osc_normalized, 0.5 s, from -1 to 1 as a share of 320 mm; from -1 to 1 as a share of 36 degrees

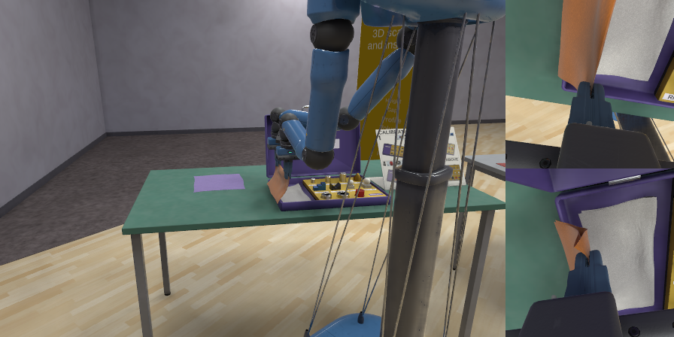R 585 -45 136, 0 0 -100, -50 -87 0, 2. L 418 51 137, 0 0 -100, -51 -86 -1, 2. Base. Camera -619 1030 594, 76 -58 -29, -61 -79 -1

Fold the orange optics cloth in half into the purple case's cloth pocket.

[0.000, 0.000, 0.000, 0.000, 0.000, 0.000, 0.97, 0.000, 0.000, 0.000, 0.000, 0.000, 0.000, 0.96, 0.000, 0.002, 0.001]
